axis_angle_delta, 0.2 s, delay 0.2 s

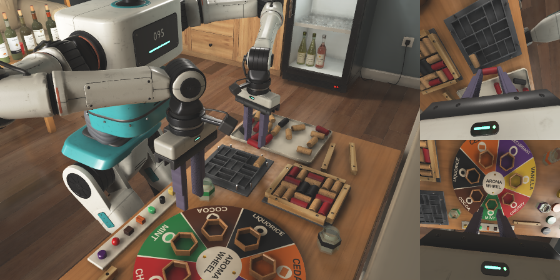R 400 -300 167, 0 0 -100, -17 -99 0, 40. L 395 109 65, 0 1 -100, -94 34 0, 44. Base. Camera 688 -773 668, -38 75 -55, 89 45 -1

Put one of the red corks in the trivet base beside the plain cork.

right position: 0.0 0.0 0.0
left position: -2.7 -2.7 -0.8; rotation: 0.00 0.02 1.00 14.5; gripper: 3.6
base: 0.0 0.0 0.0
